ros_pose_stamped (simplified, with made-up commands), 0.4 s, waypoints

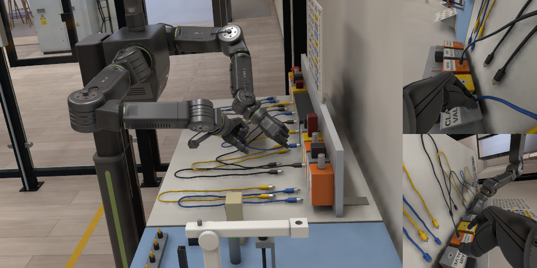R 418 -403 171, 64 2 -76, 0 100 3, 20, tips 13 17 105, 13 62 106, 5 37 62, -8 34 55, -18 32 50. L 539 -165 64, 61 20 -77, -35 94 -3, 0, tips 11 -31 106, 13 -45 106, 6 -38 53, -8 -36 47, -18 -36 43. Base. Camera 476 -1630 721, -13 92 -38, 99 10 -10
right_pose: {position: {x: 0.4177, y: -0.4031, z: 0.1710}, orientation: {x: 0.007, y: 0.939, z: 0.015, w: 0.343}}
right_gripper: {position: 0.0197}
right_thumb: {thumb_x: 0.0127, thumb_y: 0.0169, thumb_z: 0.1046}
right_index: {index_x: 0.0129, index_y: 0.0616, index_z: 0.1055}
right_middle: {middle_x: 0.0055, middle_y: 0.0368, middle_z: 0.0622}
right_ring: {ring_x: -0.0081, ring_y: 0.0339, ring_z: 0.0554}
right_little: {little_x: -0.0183, little_y: 0.0325, little_z: 0.0503}
left_pose: {position: {x: 0.5389, y: -0.1651, z: 0.0642}, orientation: {x: -0.174, y: 0.925, z: 0.046, w: 0.336}}
left_gripper: {position: 0.0000}
left_thumb: {thumb_x: 0.0109, thumb_y: -0.0315, thumb_z: 0.1061}
left_index: {index_x: 0.0134, index_y: -0.0446, index_z: 0.1058}
left_middle: {middle_x: 0.0056, middle_y: -0.0379, middle_z: 0.0528}
left_ring: {ring_x: -0.0084, ring_y: -0.0364, ring_z: 0.0473}
left_little: {little_x: -0.0184, little_y: -0.0356, little_z: 0.0428}
base: {forward: 0.0000, left: 0.0000, turn_left: 0.000}

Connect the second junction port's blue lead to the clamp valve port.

right_pose: {position: {x: 0.4183, y: -0.4030, z: 0.1710}, orientation: {x: 0.007, y: 0.939, z: 0.015, w: 0.343}}
right_gripper: {position: 0.0196}
right_thumb: {thumb_x: 0.0124, thumb_y: 0.0163, thumb_z: 0.1042}
right_index: {index_x: 0.0129, index_y: 0.0619, index_z: 0.1057}
right_middle: {middle_x: 0.0055, middle_y: 0.0369, middle_z: 0.0624}
right_little: {little_x: -0.0182, little_y: 0.0324, little_z: 0.0503}
left_pose: {position: {x: 0.5544, y: -0.1634, z: 0.0644}, orientation: {x: -0.179, y: 0.923, z: 0.049, w: 0.339}}
left_thumb: {thumb_x: 0.0147, thumb_y: -0.0532, thumb_z: 0.0995}
left_index: {index_x: 0.0168, index_y: -0.0284, index_z: 0.0995}
left_middle: {middle_x: 0.0056, middle_y: -0.0379, middle_z: 0.0534}
left_ring: {ring_x: -0.0084, ring_y: -0.0354, ring_z: 0.0483}
left_little: {little_x: -0.0184, little_y: -0.0346, little_z: 0.0439}
